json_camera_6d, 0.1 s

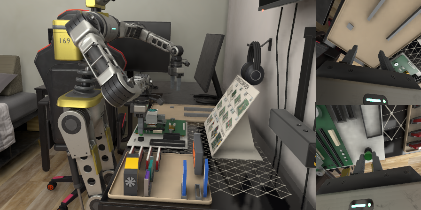R -71 106 1234, -3 97 24, -8 24 -97, 22. L 100 -101 1683, -2 97 25, 40 24 -88, 62. Base. Camera 1228, 2 -97 -25
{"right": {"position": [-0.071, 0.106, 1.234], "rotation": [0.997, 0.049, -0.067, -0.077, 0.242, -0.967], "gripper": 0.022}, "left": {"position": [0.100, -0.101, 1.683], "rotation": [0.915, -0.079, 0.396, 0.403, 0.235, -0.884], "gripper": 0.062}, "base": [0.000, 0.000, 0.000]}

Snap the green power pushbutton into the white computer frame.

{"right": {"position": [-0.071, 0.109, 1.235], "rotation": [0.996, 0.043, -0.078, -0.086, 0.243, -0.966], "gripper": 0.000}, "left": {"position": [0.100, -0.100, 1.682], "rotation": [0.915, -0.079, 0.396, 0.403, 0.236, -0.884], "gripper": 0.062}, "base": [0.000, 0.000, 0.000]}
